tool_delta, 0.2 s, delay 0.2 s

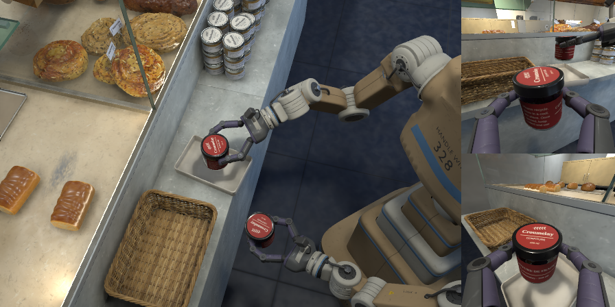R -81 1056 647, -88 28 -40, -41 0 91, 63, tips 0 -42 146, 0 38 146. L 31 1114 431, -80 16 57, 58 0 81, 64, tips 0 44 146, 0 -37 146. Camera 1205, -4 86 51, 100 4 0

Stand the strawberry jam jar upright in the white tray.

R459531512492501502485t500538488i500447476 L501500500500500500485t500465491i500553476
